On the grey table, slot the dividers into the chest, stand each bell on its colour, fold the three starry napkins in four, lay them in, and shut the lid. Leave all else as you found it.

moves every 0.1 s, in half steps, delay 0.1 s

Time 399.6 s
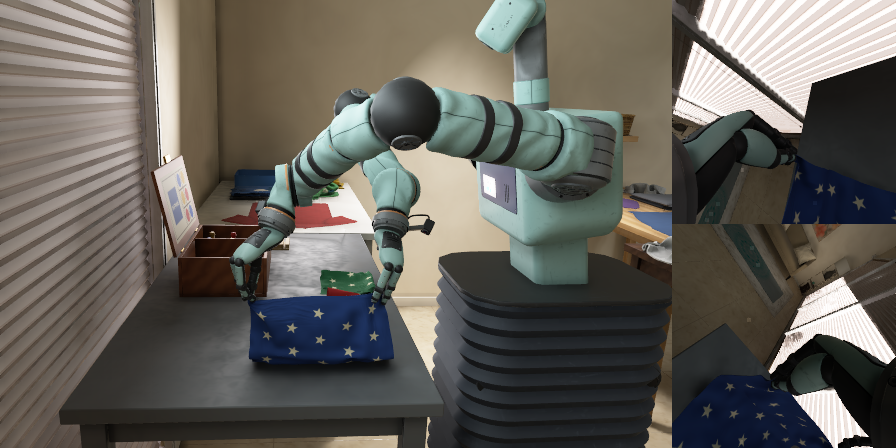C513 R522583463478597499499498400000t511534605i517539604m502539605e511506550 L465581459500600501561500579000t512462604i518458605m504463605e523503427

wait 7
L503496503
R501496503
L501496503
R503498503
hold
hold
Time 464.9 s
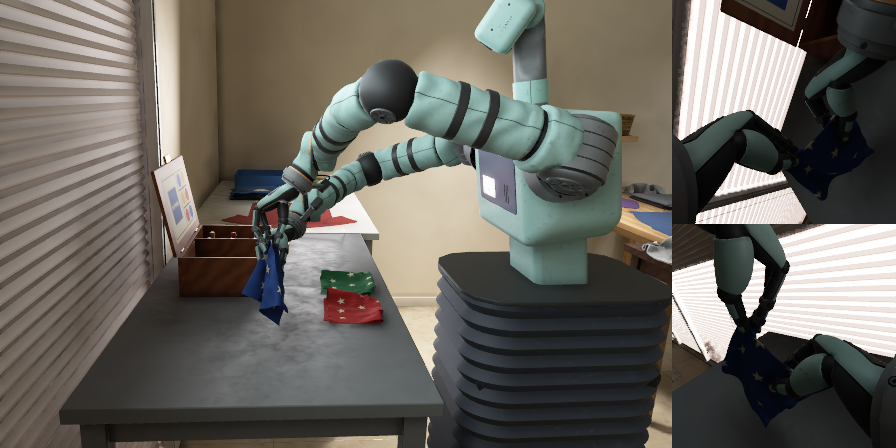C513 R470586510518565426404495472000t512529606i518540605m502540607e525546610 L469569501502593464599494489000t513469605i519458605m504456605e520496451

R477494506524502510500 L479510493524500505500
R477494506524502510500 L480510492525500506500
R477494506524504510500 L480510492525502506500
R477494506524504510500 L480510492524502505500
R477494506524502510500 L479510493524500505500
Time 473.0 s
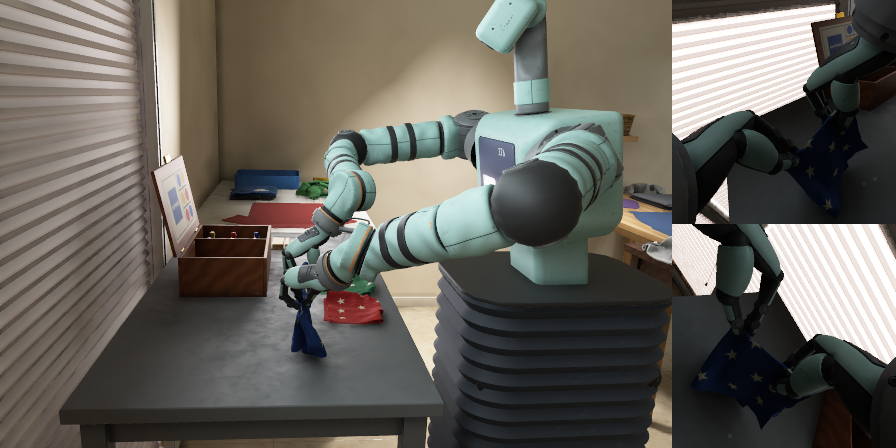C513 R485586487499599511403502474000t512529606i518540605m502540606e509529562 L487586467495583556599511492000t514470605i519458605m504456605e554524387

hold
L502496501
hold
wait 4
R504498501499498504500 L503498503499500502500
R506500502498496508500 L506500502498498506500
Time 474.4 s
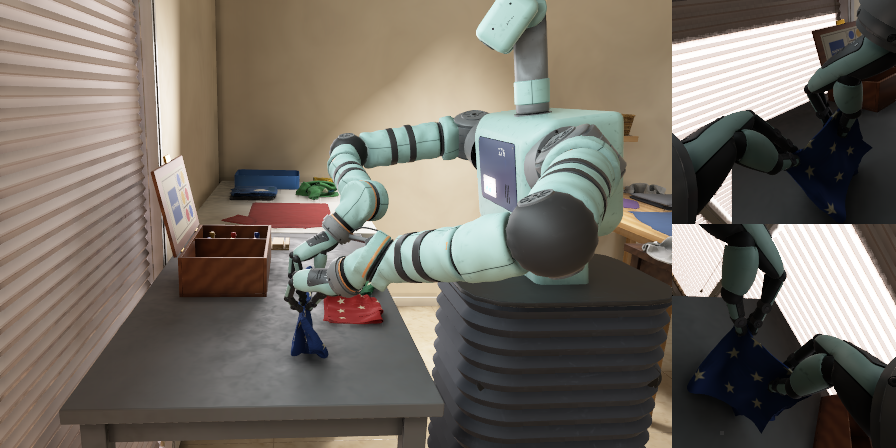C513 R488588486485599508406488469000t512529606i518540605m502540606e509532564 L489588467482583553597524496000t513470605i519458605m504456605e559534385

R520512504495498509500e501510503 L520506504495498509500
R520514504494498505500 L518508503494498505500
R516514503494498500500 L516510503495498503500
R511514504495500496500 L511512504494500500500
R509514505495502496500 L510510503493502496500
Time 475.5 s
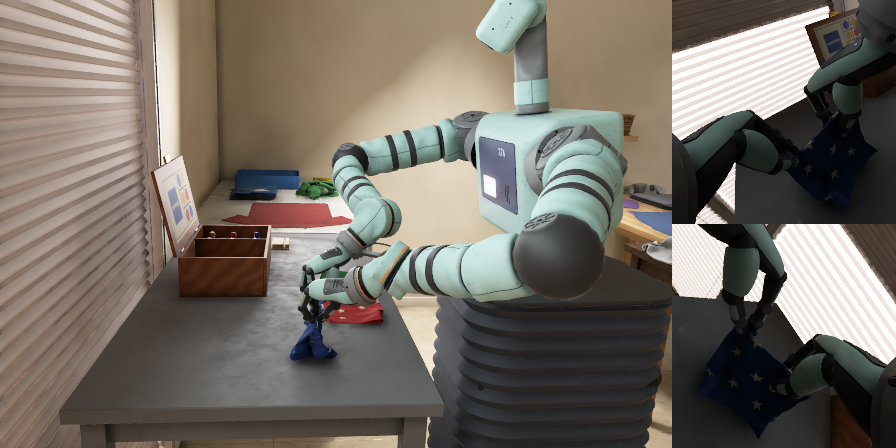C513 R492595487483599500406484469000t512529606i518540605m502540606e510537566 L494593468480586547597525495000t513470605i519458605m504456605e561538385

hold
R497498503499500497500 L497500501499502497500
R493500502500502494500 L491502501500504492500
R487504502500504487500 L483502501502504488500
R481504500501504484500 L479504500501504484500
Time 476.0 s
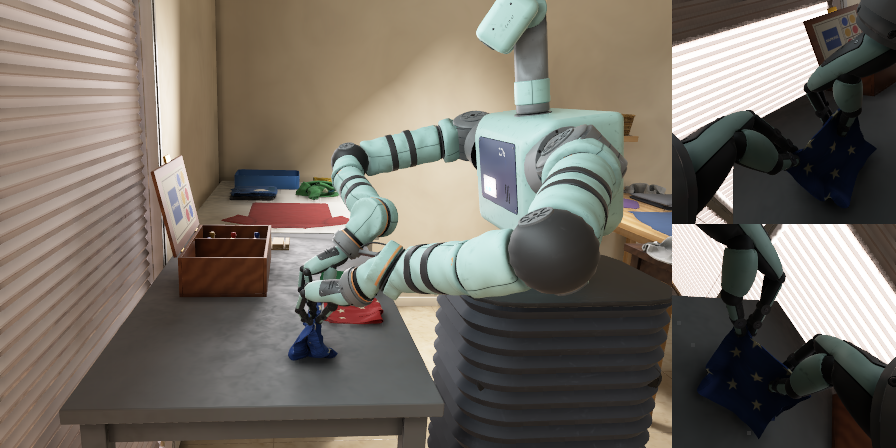C513 R490596487489599500405489471000t512529606i518540605m502540606e510537566 L492594467486587547598520493000t514470605i519458605m504456605e558535386

R481504500501504484500 L481508500501504484500e464466514
R485506502501504484500 L483508501502504486500e468472515
R489512501501502490500 L489512501
R494516500 L496518501501500496500
R499518502502500501500 L502522501503500499500
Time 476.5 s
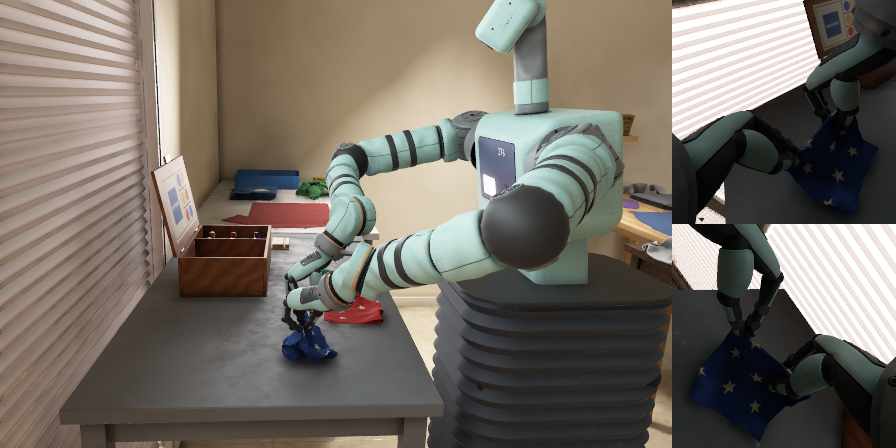C513 R486599486500600502404501473000t512529606i518540605m502540606e511537565 L488599467496587549599509491000t514470605i519458605m504456605e552532389

R503520503504500501500 L506522502501500503500
R508518502503500503500 L510520503503500505500
R512516502503498505500 L514520502505498506500
R514518502505498504500 L512520502505498504500
R512520502506500502500e502506486 L510520501504500501500
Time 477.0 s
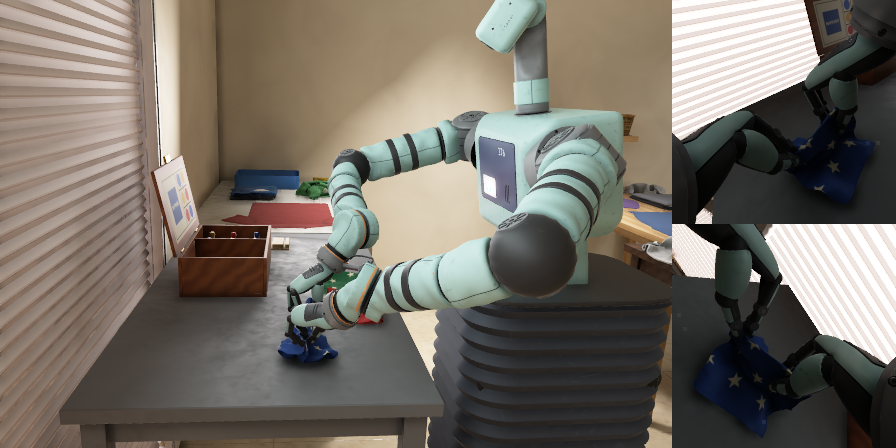C513 R488605487498600505404499473000t512529606i518540605m502540606e511540564 L490605467494585552599512492000t514470605i519458605m504456605e555539389

R506518502504502499500 L506520500504500499500
R501514503505502497500 L500518500505502497500
R499510502 L497510501503502497500
R499506502503500499500 L499504502503500499500
L501502503
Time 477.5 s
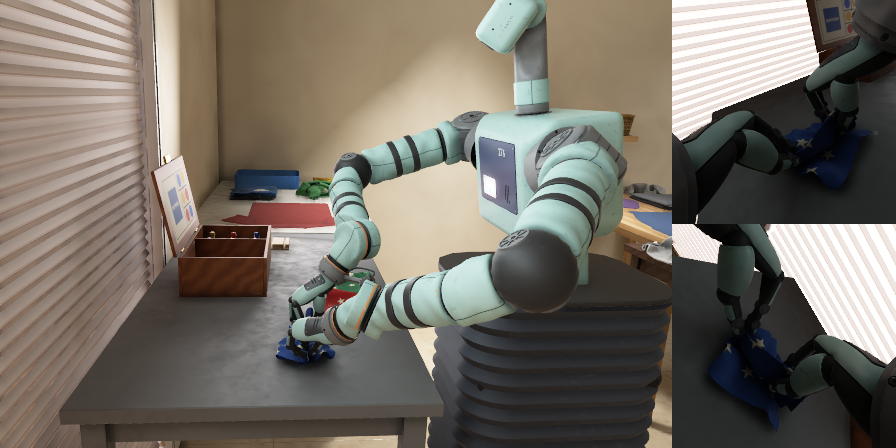C513 R488610487499600510404501474000t512529606i518540605m502540606e512542561 L490610467496583555599511491000t514470605i519458605m504456605e556543389

L502498501500500500500
hold
hold
hold
R497496501 L497496501501500498500
R492496500499502497500 L492496500
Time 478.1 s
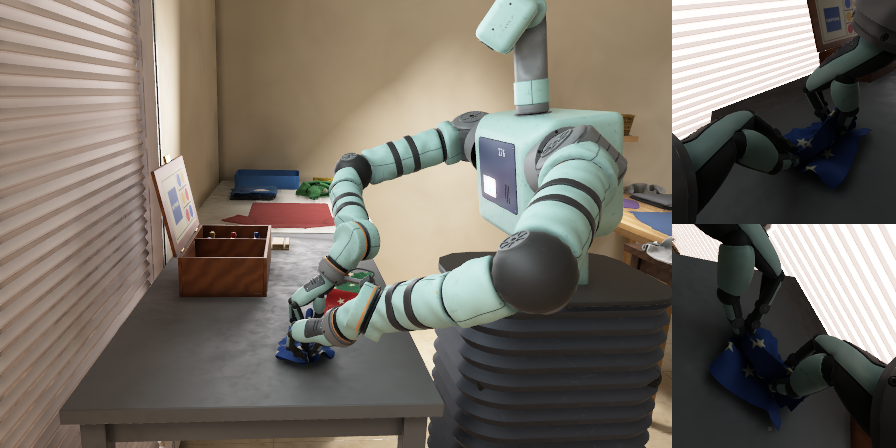C513 R488610487499599510404502473000t512529606i518540605m502540606e512542560 L490610467496583556599511491000t514470605i519458605m504456605e556543390

R485494495500502494500 L486494498499502496500
R481492494500502494500 L482494497500504494500
R480494496500502494500 L481494494500502494500
R484494497 L483492495500502494500
R488494498501502498500 L488492498
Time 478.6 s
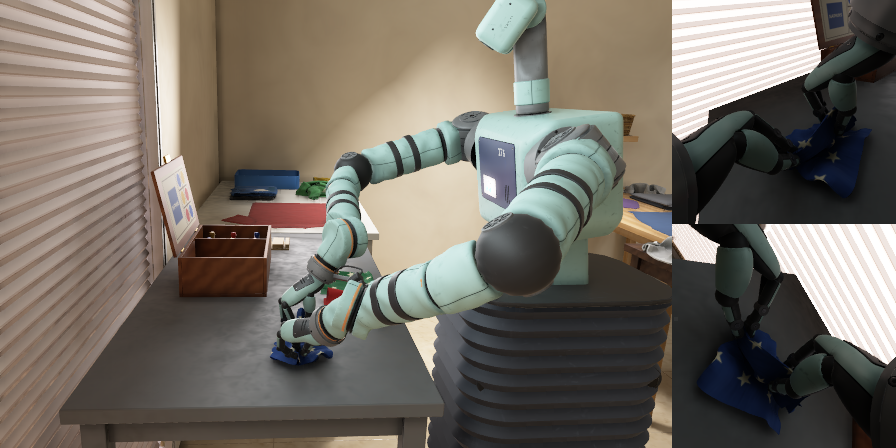C513 R483609485505599510403507475000t512529606i518540605m502540606e512541558 L485609466501583556599506490000t514470605i519458605m504456605e550537392

R494494500501502498500 L494494500499500497500
hold
hold
hold
R501496503t502522492i499490496m502494496
Rt501510496i500501499m501503498
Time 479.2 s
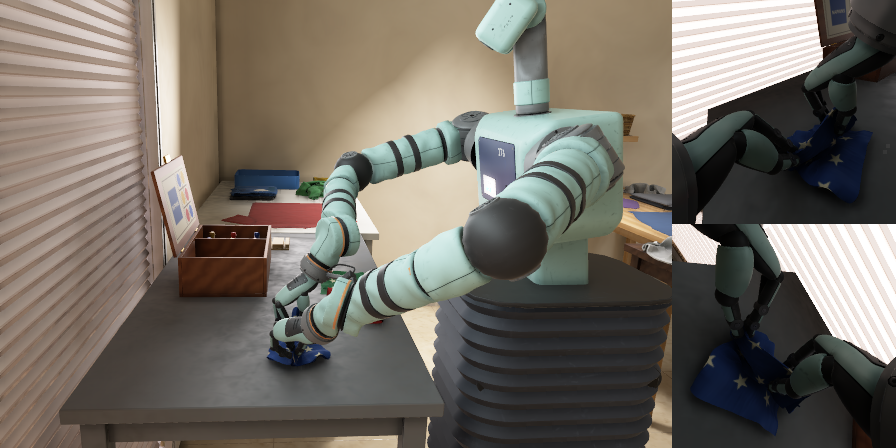C513 R482609485506599511403508476000t512529606i518540605m502540606e512541557 L484609465503583556599504489000t514470605i519458605m504456605e548535392

R501494503t500496499i500514501m501517501
R501492503t500491499i498518501m501517500
R501490503t500488499i499520499m501515499
Rt500492500i499510499m501507499
R503492503t500497500m501502499
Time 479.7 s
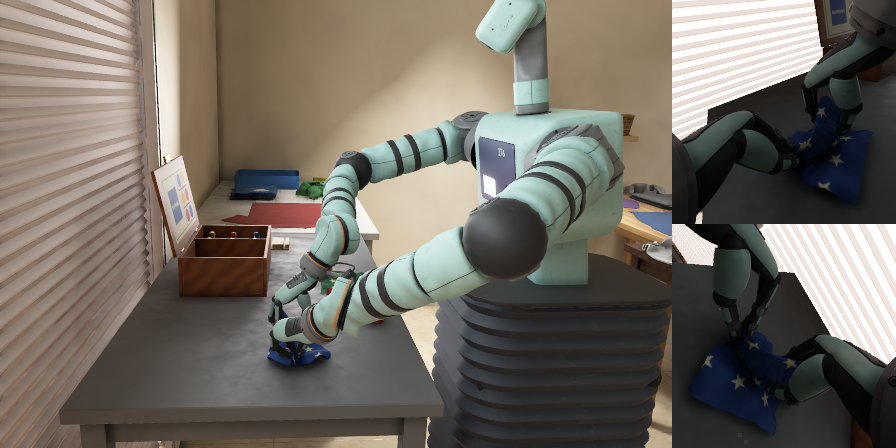C513 R482608485506599511403508476021t513523604i518556606m503557606e512540558 L484609466503583556599504489000t514470605i519458605m504456605e548535392

R503492503i500499500
R501494503
hold
R501496503
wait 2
R503488505t500502500i500499500
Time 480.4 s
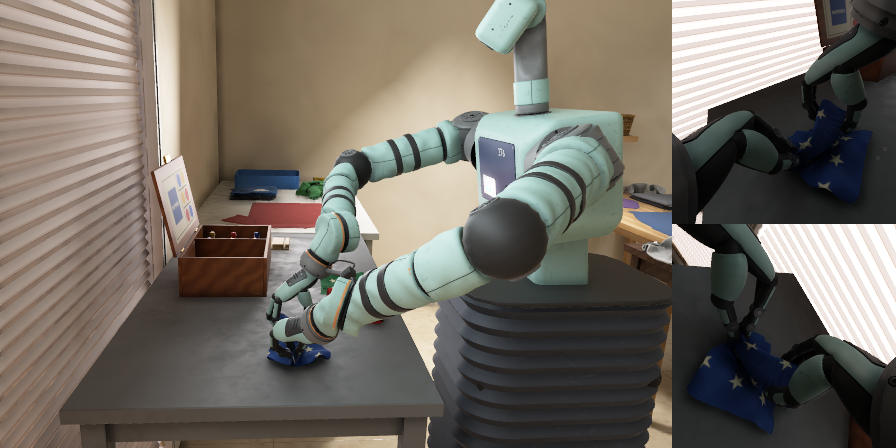C513 R482607485506599511403508476027t513519604i518559605m504559605e512540558 L484609465503583556599504489000t514470605i519458605m504456605e548535392

R502476507t500508498i500495499m500498499
R501466511t500502500i500499500m499500500
R503458511t500507499i500496499m500498500
R505458516498496499500t500497501i500501501m500500501
R509466519498490499500
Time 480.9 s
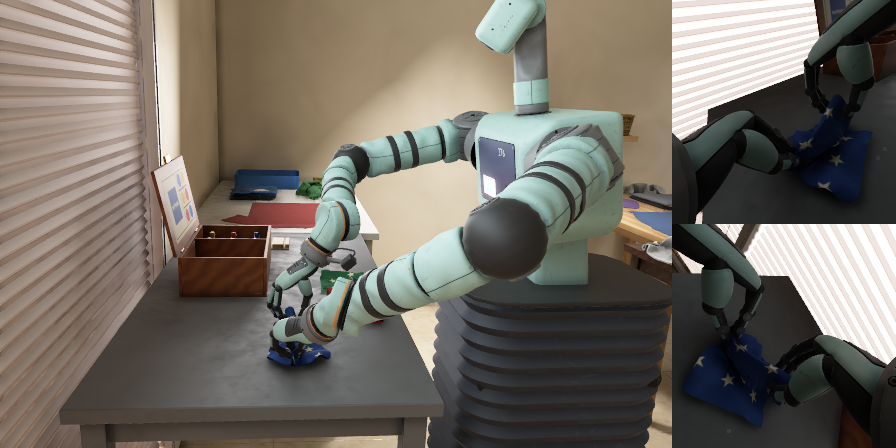C513 R482600487506599510403508476020t513524604i518556605m503558605e511536561 L484609466503583556599504489000t514470605i519458605m504456605e548535392

R512478523495482503500
R514488523492474504500i500501500
R518496524490470505500e500500554
R519498525490468505500e504502556
R519498525492468506500
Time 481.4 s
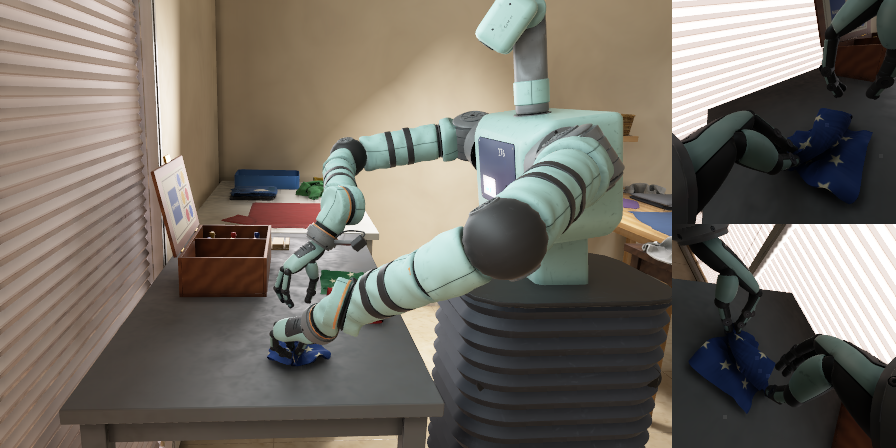C513 R485595492501600505410503457024t513521605i518557606m504558605e510534573 L484609466503583556599504489000t514470605i519458605m504456605e548535392

R518498524490468505500 L502496501
R516500522491468503500
R514500521492470504500
R514504521495470503500
R517508520498468499500
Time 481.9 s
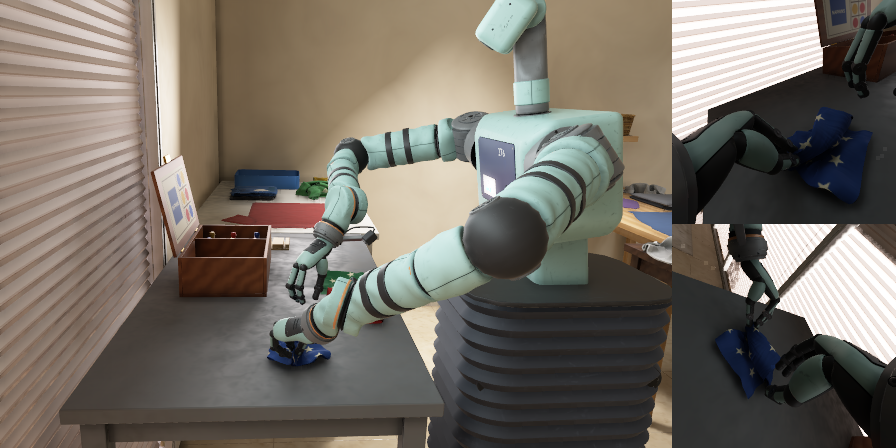C513 R490596498496600496429494430024t513521605i518558605m504558605e513535590 L484609465503583556599504489000t514470605i519458605m504456605e548535392

R516512517501468498500
R514514515503468499500
R514512510503470499500
R510510509503474499500
R508506507501482498500
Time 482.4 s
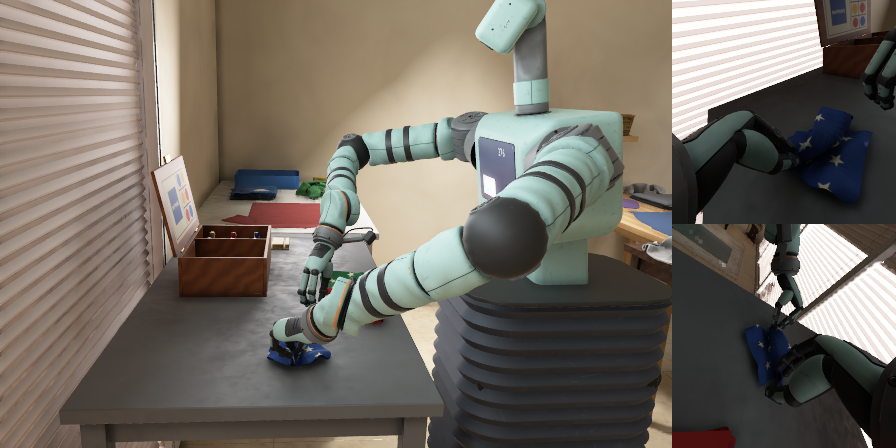C513 R493600502497600496451495413024t513521605i518558605m504558605e514533594 L484609465503583556599504489000t514470605i519458605m504456605e548535392

R507504504501488498500
hold
hold
hold
hold
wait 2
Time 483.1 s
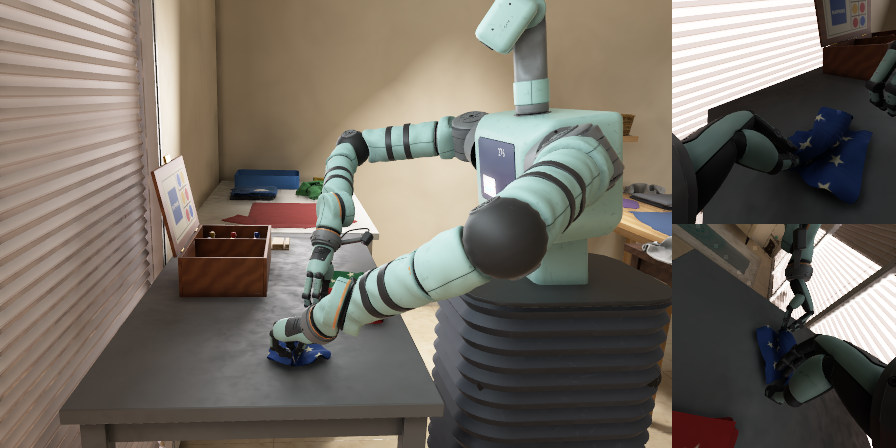C513 R494601503499600497460497409024t513521605i518558605m504558605e513531594 L484609465503583556599504489000t514470605i519458605m504456605e548535392

hold
hold
R504498501
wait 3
R499500497500506500500
R496506492502512501500
R493510489503518499500
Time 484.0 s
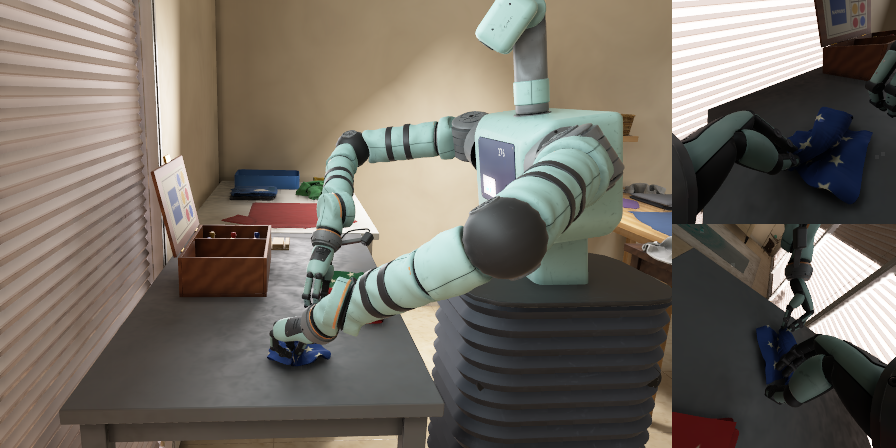C513 R494602502499600497457497410024t513521605i518558605m504558605e513533592 L484609465503583556599504489000t514470605i519458605m504456605e548535392

R490514486503524499500
R488516484502528501500
R488516484502528501500e497524470
R490518486503522499500
R493520489502514501500
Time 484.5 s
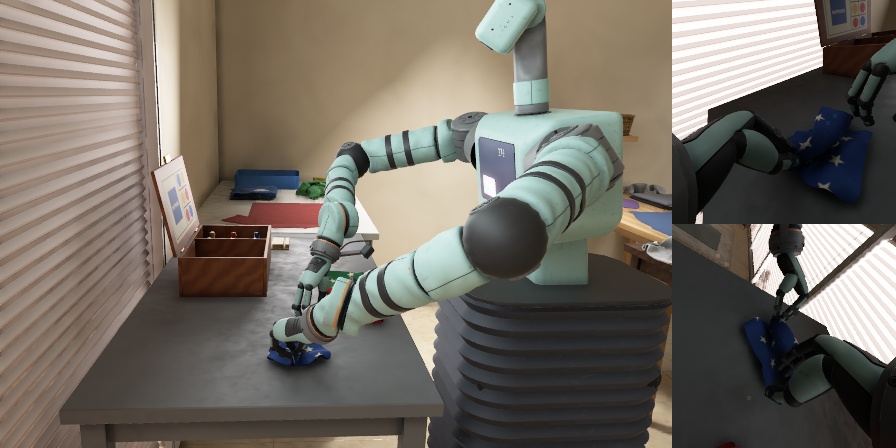C513 R491606498500600499439499421024t513521605i518558605m504558605e513538587 L484609465503583556599504489000t514470605i519458605m504456605e548535392

R495522494
R499522497500502500500
R500516500
R500508500
R502504501
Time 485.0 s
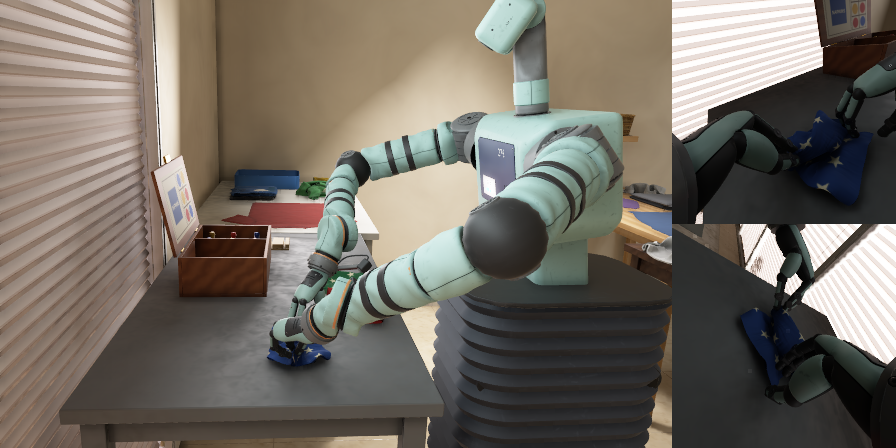C513 R489613496500600500433501425024t513521605i518558605m504558605e513543583 L484609465503583556599504489000t514470605i519458605m504456605e548535392

hold
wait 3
R502498501
R502500501
hold
R501500503
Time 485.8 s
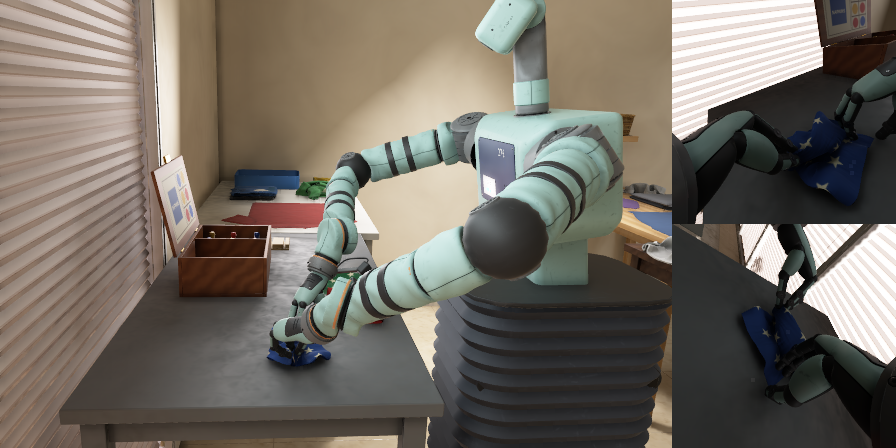C513 R489614496500600500434500425024t513521605i518558605m504558605e514544583 L484609465503583556599504489000t514470605i519458605m504456605e548535392

hold
R501502503
hold
hold
hold
R501500503500500500500i499500500
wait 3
R502500501i500501500
R504498501t500497500i500504500m500503500 L501496503
R506490506t500494500i501508500m500506500 L501488503
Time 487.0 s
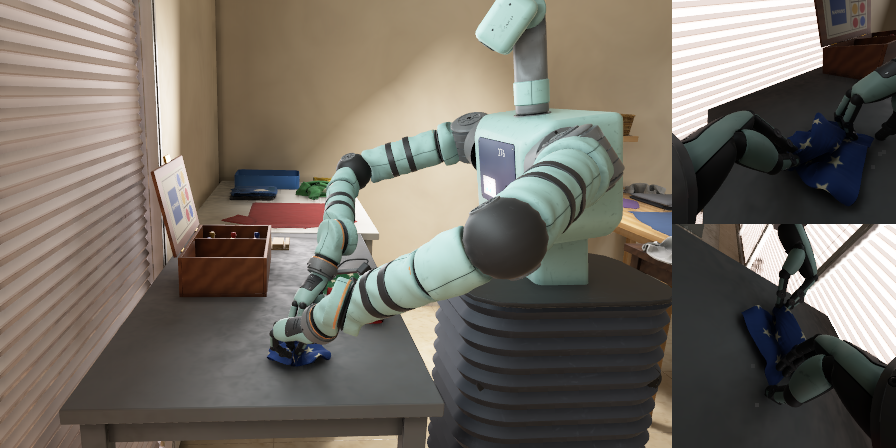C513 R489614496500600500434500425025t513521605i517558605m504558605e514544583 L483609465503583556599504489000t514470605i519458605m504456605e548535392

R510480509i501509500m500505500 L501480503497500501500
R512468514i500504500 L501470503495500503500
R513460519i500500501 L499462502495498503500
R511460518496504499500i500498500 L499458504495498503500
R507466517490508497500 L498458506495500503500
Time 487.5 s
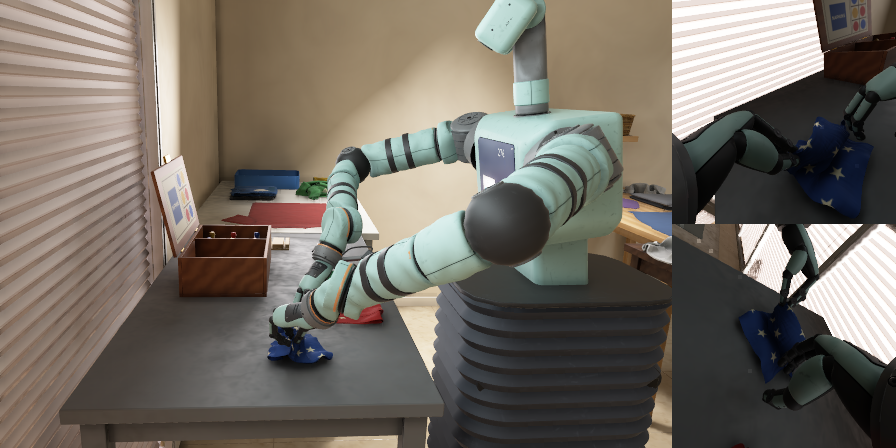C513 R491606500500600499433499426036t513516605i518564606m503563605e514540589 L483601466501585553599506490000t513470605i519458605m504456605e548529391

R503474516483512493500 L498458506496500501500
R500480515478518491500 L498458506494500500500e487458507
R500482515478520491500 L496458507489500501500e484450510
R500480515478520491500 L496456507485500502500
R500478515476520490500 L498456508484500499500
